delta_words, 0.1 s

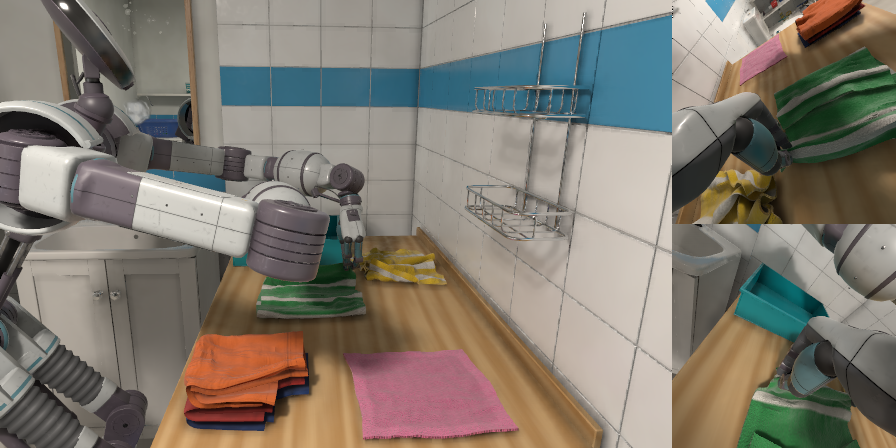R -180 468 1287, 2 99 11, 13 -12 98, 0, tips 16 44 153, 26 61 154, 6 59 154. L 40 473 1299, -3 99 10, -27 -11 96, 0, tips 20 -41 153, 28 -61 154, 6 -60 154. Base. Camera 543, 0 26 96, 100 -1 0

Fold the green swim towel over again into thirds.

R right 2 up 14 near 14 tipaway 2 cw 1t509527490i503482493m500493496 L right 1 up 14 near 12 tipaway 2 tipleft 1t505473491i501518492m501508496 B500500500
